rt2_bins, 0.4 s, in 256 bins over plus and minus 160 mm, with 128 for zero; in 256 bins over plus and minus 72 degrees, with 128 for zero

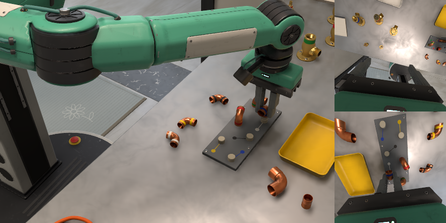R 701 86 48, 0 1 -100, -100 8 0, 16. L 602 374 245, 0 0 -100, 0 -100 0, 110. Camera 904 -583 688, -41 60 -69, 85 52 -5

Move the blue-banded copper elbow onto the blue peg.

0 127 114 137 125 128 166 254 128 128 128 128 128 128 0
